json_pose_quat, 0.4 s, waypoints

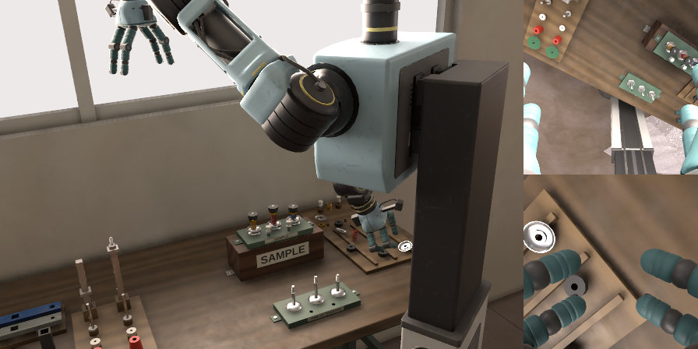R 121 -275 86, -38 -34 -86, -33 92 -22, 35, tips 19 -26 110, 19 26 110, -19 26 110, -19 -26 110. L 559 115 606, 0 0 -100, 0 -100 0, 112, tips 19 66 131, 19 -66 131, -19 -66 131, -19 66 131. Base. Camera -323 847 777, 57 -73 -37, -80 -59 -5
{"right": {"position": [0.121, -0.275, 0.086], "rotation": [0.222, 0.137, -0.954, 0.146], "gripper": 0.035, "thumb": [0.019, -0.026, 0.110], "index": [0.019, 0.026, 0.110], "middle": [-0.019, 0.026, 0.110], "ring": [-0.019, -0.026, 0.110]}, "left": {"position": [0.559, 0.115, 0.606], "rotation": [0.000, -1.000, 0.000, 0.001], "gripper": 0.112, "thumb": [0.019, 0.066, 0.131], "index": [0.019, -0.066, 0.131], "middle": [-0.019, -0.066, 0.131], "ring": [-0.019, 0.066, 0.131]}, "base": [0.000, 0.000, 0.000]}

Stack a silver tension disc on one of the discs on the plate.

{"right": {"position": [0.107, -0.386, 0.067], "rotation": [0.253, 0.106, -0.944, 0.182], "gripper": 0.036, "thumb": [0.019, -0.026, 0.111], "index": [0.019, 0.025, 0.111], "ring": [-0.019, -0.025, 0.110]}}
